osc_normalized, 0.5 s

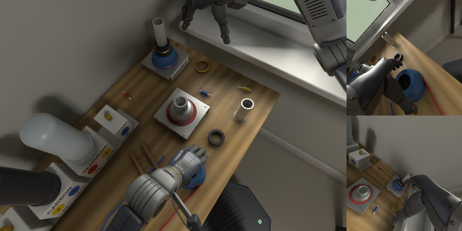R 538 -147 292, 0 0 -100, 88 48 0, 96, tips 15 -12 123, 21 106 124, 4 106 125, -13 107 122, -28 104 102. L 287 54 46, 0 1 -100, -29 96 1, 96, tips 16 20 118, 21 -114 119, 4 -115 120, -13 -115 117, -28 -110 98. Base. Camera 226 90 654, 38 -13 -91, -49 -87 -9

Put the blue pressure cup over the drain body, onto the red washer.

[0.000, 0.000, 0.000, 0.000, 0.000, 0.000, -1.00, 0.000, 0.000, 0.000, 0.000, 0.000, 0.000, 0.000, 0.000, 0.000, 0.000, 0.000, 0.000, 0.000, 0.000, 0.000, -0.002, 0.004, -0.123, 0.000, 0.000, 0.000, -0.76, -0.006, -0.117, 0.038, 0.000, 0.075, 0.036, 0.000, 0.098, 0.025, 0.000, 0.098, 0.033, 0.005, 0.104, 0.065, 0.000, 0.000, 0.000]
